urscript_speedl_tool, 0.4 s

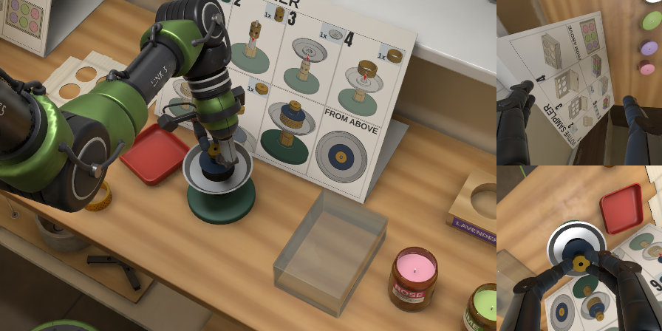R -96 1022 797, -6 99 10, -45 -12 88, 15, tips 0 -16 143, 12 16 145, -12 15 145. L -545 874 1201, 8 89 44, -79 33 -52, 126, tips 0 75 145, 12 -74 147, -12 -74 147. Base. Camera 1154, -4 80 60, 100 4 0

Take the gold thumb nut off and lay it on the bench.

speedl(in_tool([-0.005, 0.001, -0.002, 0.01, 0.24, -2.22]), a=5) # right
rq_move(254) # right
set_thumb([0.000, 0.000, 0.000]) # right
set_index([0.000, 0.000, 0.000]) # right
set_middle([0.000, 0.000, 0.000]) # right
speedl(in_tool([0.000, 0.000, 0.000, 0.00, 0.00, 0.00]), a=5) # left
rq_move(0) # left
set_thumb([0.000, 0.000, 0.000]) # left
set_index([0.000, 0.000, 0.000]) # left
set_middle([0.000, 0.000, 0.000]) # left
set_base([0.000, 0.000, 0.000])
